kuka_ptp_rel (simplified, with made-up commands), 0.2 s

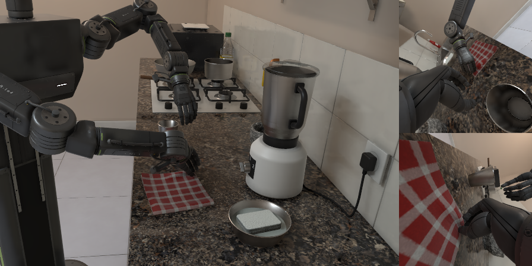R joints 62 -14 -87 45 112 -50 -112, 453 259 15, 26 44 -86, -77 63 9, 2, tips 12 32 104, 18 47 105, 4 46 106, -10 41 102, -23 42 92. L joints 51 112 -76 136 87 -27 -18, 334 361 130, 9 10 -99, -77 64 0, 30, tips 13 -18 104, 18 -60 105, 4 -61 105, -10 -61 102, -24 -63 92. Torso joints 824. Camera 1042 -517 569, -54 74 -40, 80 60 5

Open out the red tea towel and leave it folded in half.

R: PTP_REL {A1 0.11, A2 0.10, A3 -0.01, A4 0.26, A5 -0.04, A6 0.01, A7 0.22}
R: GRIP(1.9)
L: GRIP(30.3)
